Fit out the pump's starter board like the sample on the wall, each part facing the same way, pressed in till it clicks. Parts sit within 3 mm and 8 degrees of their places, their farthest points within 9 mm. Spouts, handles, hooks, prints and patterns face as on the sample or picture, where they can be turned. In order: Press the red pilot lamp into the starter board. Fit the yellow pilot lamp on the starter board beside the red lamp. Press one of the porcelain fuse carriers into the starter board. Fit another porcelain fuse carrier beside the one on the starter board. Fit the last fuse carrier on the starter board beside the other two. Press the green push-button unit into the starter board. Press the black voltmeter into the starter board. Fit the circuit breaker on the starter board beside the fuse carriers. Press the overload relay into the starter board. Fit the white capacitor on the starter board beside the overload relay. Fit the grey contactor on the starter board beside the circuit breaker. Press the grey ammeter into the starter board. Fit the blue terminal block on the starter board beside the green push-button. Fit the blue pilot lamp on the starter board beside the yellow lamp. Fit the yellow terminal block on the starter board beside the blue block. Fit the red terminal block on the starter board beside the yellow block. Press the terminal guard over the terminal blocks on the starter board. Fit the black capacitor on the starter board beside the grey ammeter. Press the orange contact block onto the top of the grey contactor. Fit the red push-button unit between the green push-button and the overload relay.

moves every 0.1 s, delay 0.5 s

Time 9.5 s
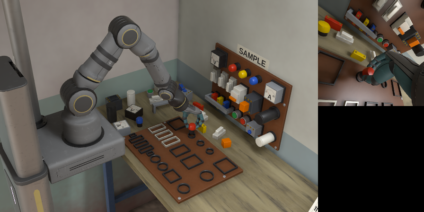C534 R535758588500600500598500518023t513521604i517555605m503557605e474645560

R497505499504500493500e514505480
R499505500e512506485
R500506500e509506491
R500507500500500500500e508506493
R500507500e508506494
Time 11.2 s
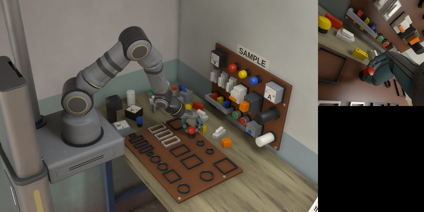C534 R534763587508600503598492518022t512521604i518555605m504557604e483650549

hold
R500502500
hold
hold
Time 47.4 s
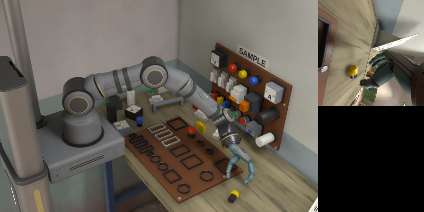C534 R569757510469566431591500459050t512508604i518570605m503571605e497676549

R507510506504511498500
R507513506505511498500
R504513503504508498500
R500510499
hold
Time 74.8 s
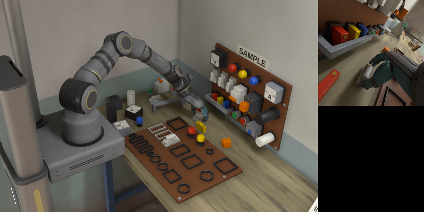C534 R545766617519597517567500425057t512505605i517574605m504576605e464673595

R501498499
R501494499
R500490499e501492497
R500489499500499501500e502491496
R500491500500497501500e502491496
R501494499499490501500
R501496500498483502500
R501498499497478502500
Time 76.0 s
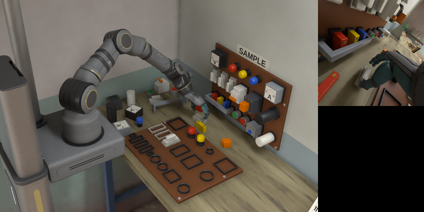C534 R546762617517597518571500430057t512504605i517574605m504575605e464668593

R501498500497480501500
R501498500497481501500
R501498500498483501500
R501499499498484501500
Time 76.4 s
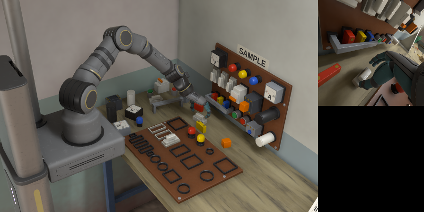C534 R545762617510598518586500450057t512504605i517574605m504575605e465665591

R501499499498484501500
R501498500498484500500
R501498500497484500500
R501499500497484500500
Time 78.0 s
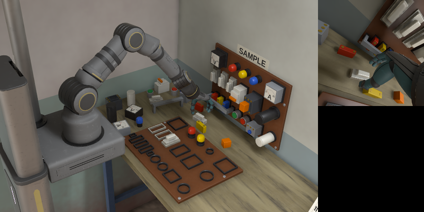C534 R546760617497600505593500537057t512504605i517574605m504575605e476657575

R500504500
hold
R500503500
R500501500
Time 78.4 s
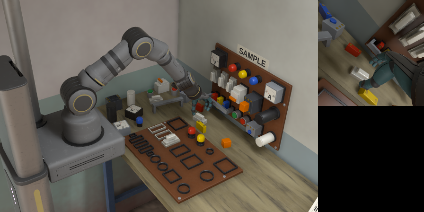C534 R545760617499600501581501559057t512504605i517574605m504575605e484657564

hold
hold
R500500500t500503500i500498500m500497500
Rt500505500i500496500m500495500
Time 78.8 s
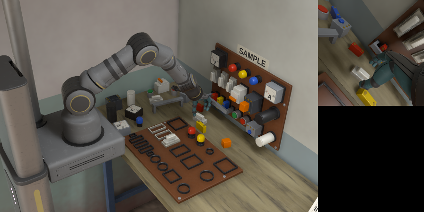C534 R545761617500600500574501567057t512504605i517574605m504575605e487659559

R500501500m500495500
Rt500505500i500496500m500495500
R500501500500499500500t500504500i500495500m500495500
R500501499t500504500m500495500
R500501499t500504500i500495500m500495500
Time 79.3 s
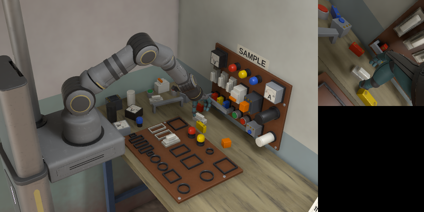C534 R545761617500600500575501567056t512505605i517574605m504574605e488659559

R500502500t500504500i500495500m500495500
R500504500t500504500i500495500m500495500
R500506500500499500500t500504500i500494500m500495500
R500509500t500504500i500494500m500495500
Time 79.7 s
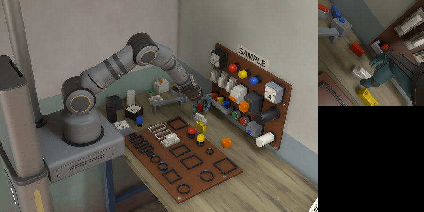C534 R545762617500600500574501567045t513511605i517568605m504568605e488660559

R500510499t500504500i500494500m500495500
R500507500t500504500i500494500m500495500
R501504500t500505500i500494500m500495500
Rt500505500i500494500m500495500
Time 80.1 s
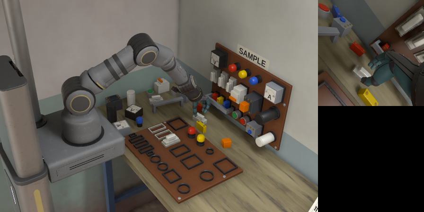C534 R545763617500600500574501567033t513515605i517562606m504561605e488660560

Rt500505500i500494500m500495500
Rt500505500i500494500m500495500
R500500499t500505500i500493500m500495500
Rt500502499i500497499m500500499
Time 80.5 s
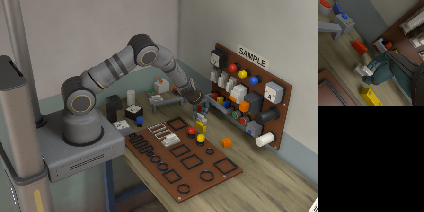C534 R545766617500600500573501568023t513519605i517555606m504556605e488662562

Rt500508498i500494498m500499499
Rt501515495i500491496m500497498
Rt502519494i499489495m500495498
R500500500t502518494i499489495
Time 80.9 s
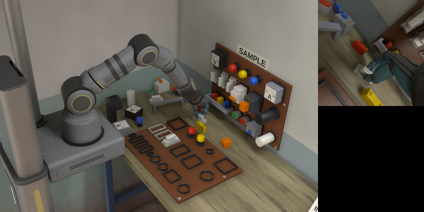C534 R545766617500600500573500568013t513524605i517549606m504550605e488662562

Ri499488495m500494498
R500496500
R500490500e504498484
R497484497500496501500e509498466
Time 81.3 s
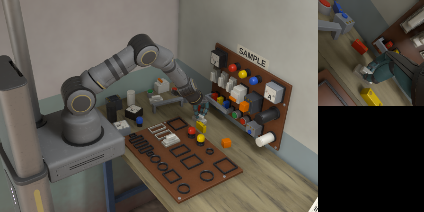C534 R545766617500600500573501568011t512525605i518547606m504549605e488662562

R493477494500489501500e514502446
R489474490500482500500e514505435
R484475487500478500500
R481479484501477500500
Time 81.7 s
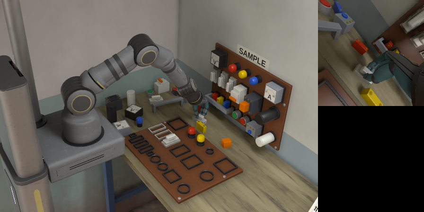C534 R545766617500600500573501568010t512525604i517547606m503549605e488662561

R478484482501476500500
R476487482501476500500
R475490482501476500500
R475492482500476500500
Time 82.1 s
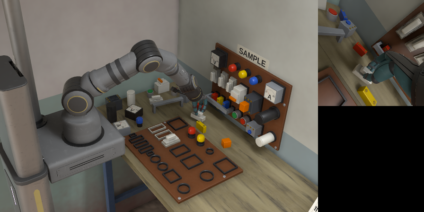C534 R543760616499600499566502575010t512525604i518547606m503549605e491662547

R475494481500477501500
R474495481500477501500
R474497481500476501500
R474498481500476500500e493524474
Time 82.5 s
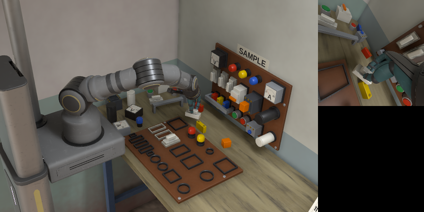C534 R536754610500600499543501590010t512525604i518547606m503549605e493666528

R474499481501476500500
R474500481501477500500
R475501481500477501500
R474503482500477501500
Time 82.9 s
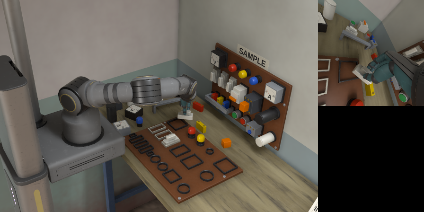C534 R527752603500600499517501599010t512525604i518547606m503549605e491674514

R475505482500477501500
R476508483500478501500
R478513484499480500500
R484516488499485500500
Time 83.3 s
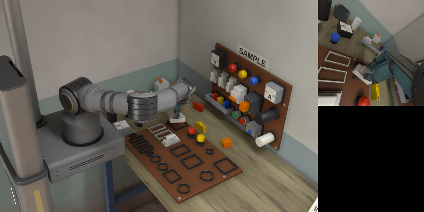C534 R517751596500600500485500599010t512525604i518548606m503549605e488682504

R491516493500491500500
R496512497
R499507499
hold
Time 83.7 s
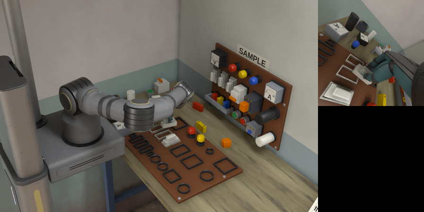C534 R510753591500600500462499593010t512525604i518548606m503549605e486686501

hold
Rt503517494
hold
hold
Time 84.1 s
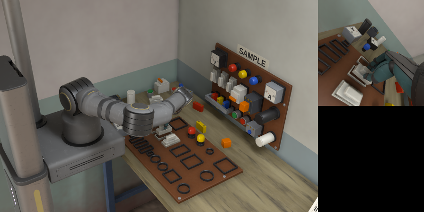C534 R506758587500600500450500587010t512525604i518548606m503549605e486689500

R500500500500499500500
R500502500501498499500
R500504500501497499500e499508498
R501505500e500509499
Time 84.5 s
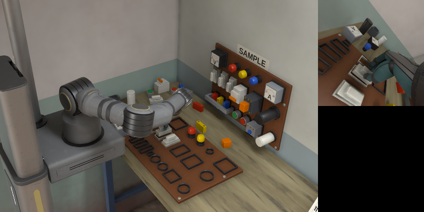C534 R505759587500600500450500587010t513525604i518548606m503549605e486689500

R501506500e501506501
R501506500
R500506500
hold
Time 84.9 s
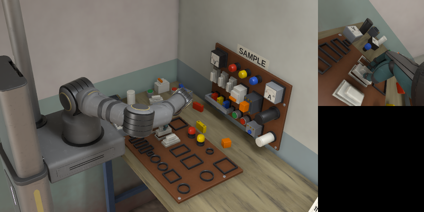C534 R505759587500600501449499586010t513526604i518548606m503549605e486689500

hold
hold
R500503500t503524491i499482492m500492496
R500505500t503527488i499480490m501490495
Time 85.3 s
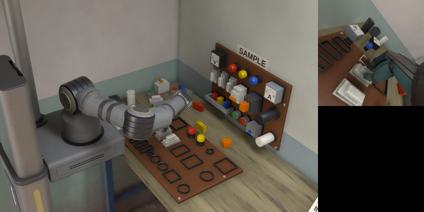C534 R506761587501600501448499585010t513526604i518548606m503549605e486691500

R500507500t503528488
R501509500
R501510500i500481491m500491496
R502511500
R501511500
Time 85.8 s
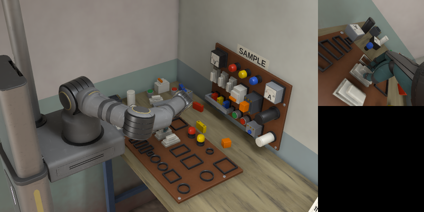C534 R505762587501600501448499585009t513526604i517547606m503548605e486692500

R500512499
R501514500
R501517499
R501518499
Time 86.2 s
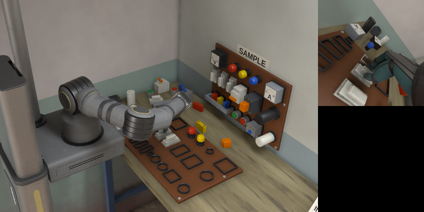C534 R505763587501600502448499585009t513526604i517547605m505548604e486692500

R502500501500500500500
R502500500
hold
hold
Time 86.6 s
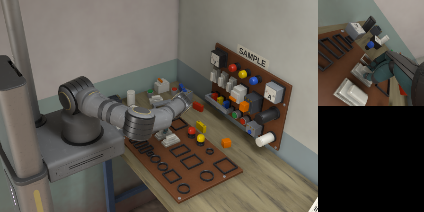C534 R505764588501600502448499585009t513525604i516546605m504547604e487692501

hold
hold
R500500500499500500500t502523492i500484494m500493497
R500498500t500509498i500494498m500497499
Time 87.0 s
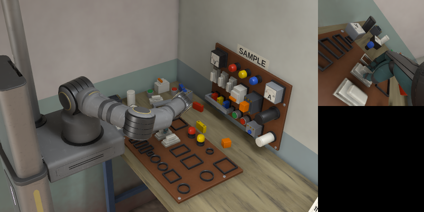C534 R505763588501600502448499585009t513525604i516546605m504547604e487692501

R500491500t500499500i501500500m500501500
R501483501i501501500
R500479510500502500500t500499499i500501499m500502499
R498480521500503500500t500498499i500502499m500502499
R496486538500505500500t500495500i500509500m500507500
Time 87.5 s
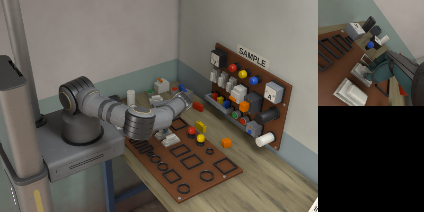C534 R505763587501600501447499585009t513525604i515547606m504548605e486692501

R495490551500506500500t500490500i501514500m500512500e520494533
R494493561500508501500t500493501m500511501e523495543
R493496566500509501500t500496500i501507500m499508501e522495548
R492497568500509500500e519493552
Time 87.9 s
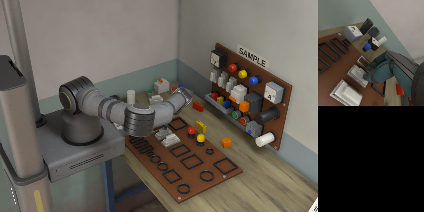C534 R505758589501600501448500586012t513524604i516548605m504549605e486689501

R492499568500509500500
R492500568500509500500
R493502568501509500500
R493504565501509500500
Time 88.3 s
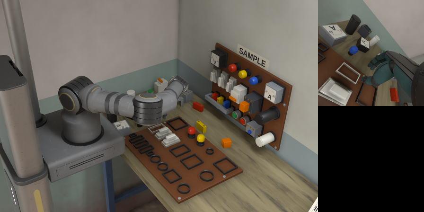C534 R504755606500600500455500589033t513515604i517561605m504561605e492686511

R494507561501508500500
R495511551500507500500e496507547
R496515540500506499500e495510538
R498516524
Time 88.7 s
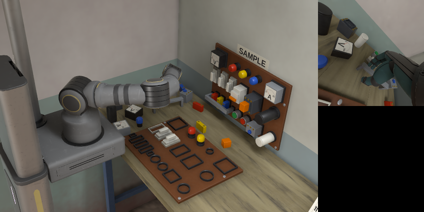C534 R501754630500600499465500594035t513515604i517563605m503563605e498684530

R499514511
R500509503
hold
hold
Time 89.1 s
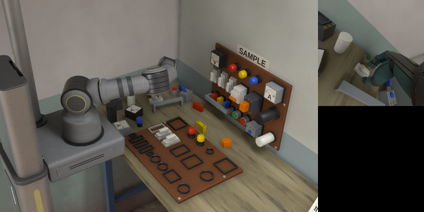C534 R498757650499600499473500596035t513515604i517563605m503563606e499684550

hold
hold
R500504499t500505500i500495500m500494500
R500509499
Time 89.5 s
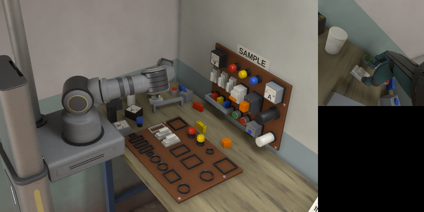C534 R498761654500600499476500597035t513515604i517563605m503563606e498687556

R500512499i500495500m500494500
R500511499t500504500i500495500m500494500
R500508499t500503500i500495500m500494500
Rt500503500i500495500m500494500
Rt500503500i500495500m500494499
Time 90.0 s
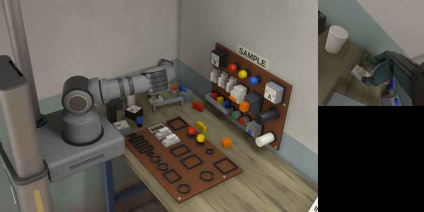C534 R498763654500600500476500597028t513518604i517559605m503559606e498688557

Rt500504500i500495500m500494499
Ri500495500m500494500
Rt499499500i500494500m501500500
Rt500503499i500498499m500499499
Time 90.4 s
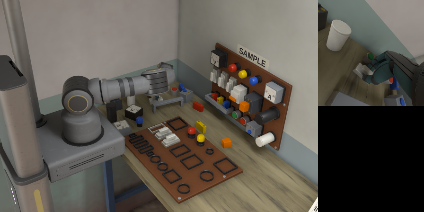C534 R498766654500600500476500597019t513522604i517554605m503553606e498690557

Rt500510498i500495498m500498499
Rt501517495i500493496m500495498
Rt501517494i499491496
Rt502517495i499490496m501493497
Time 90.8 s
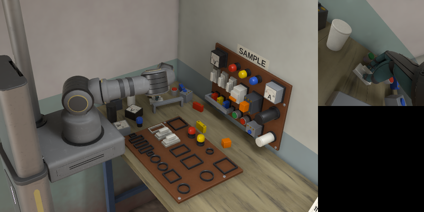C534 R498766654500600500476500597012t513524605i517549606m503548606e498690557

Rt501516495i499489496
R500496500
R500490500
R500480499
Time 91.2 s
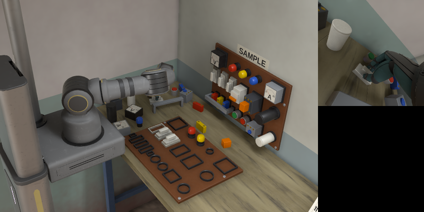C534 R498766654500600500476500597010t513525604i518548605m503548605e498690557

R501469497500499500500
R500463489500497500500
R500464476500495501500
R501471460500493501500e505490459
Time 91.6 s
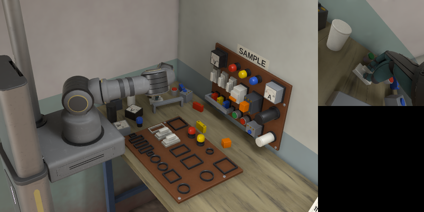C534 R498766654500600500476500597010t513525604i517548605m504548605e498690557

R502480446500491501500
R502487438500490500500
R501494434500489500500
R501498433500489500500
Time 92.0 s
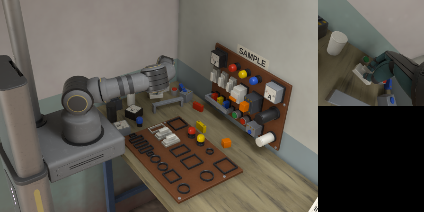C534 R498756652500600500474500597010t513525604i517548605m504548605e498685555

R501503433500489501500
R501507435500490501500e485511446
R500511439499490501500e483513451
R500515447499491500500e484514461
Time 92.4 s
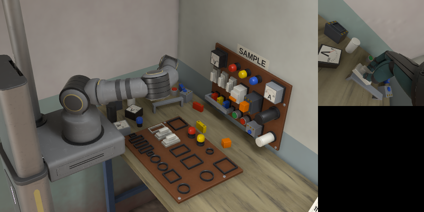C534 R498749634500600500464500593010t513525604i517548605m504548605e499681539

R500519458499493500500
R500520472
R500518485
R500513495500499500500
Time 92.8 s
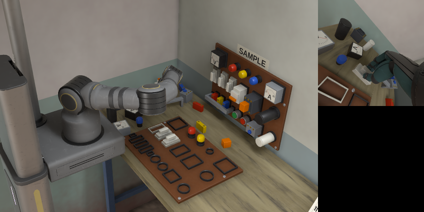C534 R499751609500600500452499588010t513525604i517548605m504548605e494684514

hold
hold
hold
hold
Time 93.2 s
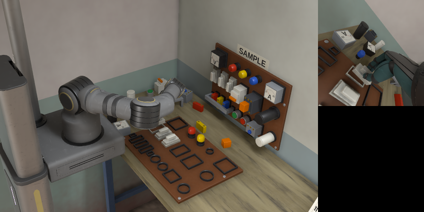C534 R499756598500600500447500585010t513525604i517548605m504548605e491687507

R501501500500498501500
R500502501502495501500
R500503502502494501500
R500504502502495500500
R500505501
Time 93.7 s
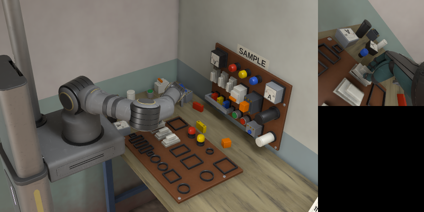C534 R499759597500600500446500584010t513525604i517548605m504548605e490688507

R500506500
R500505500
hold
hold
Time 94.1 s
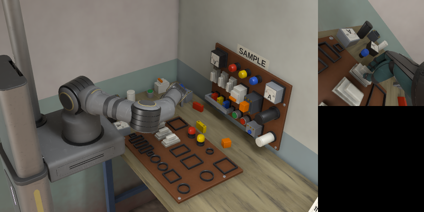C534 R499760598499600502442498582010t513525604i517548605m504548605e491690507

hold
R501503500t503523491i499485494m500490495
R501505500t503527489i499483493m500489495
R501508499i500483492m500489494
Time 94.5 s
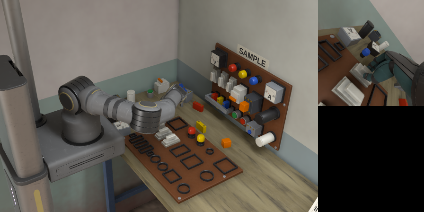C534 R499761598499600502441498581010t513525604i517548605m504548605e491692508

R501509499
R501510499t503527488m500490495
R501511500
R501512500
R502512500
R502514499
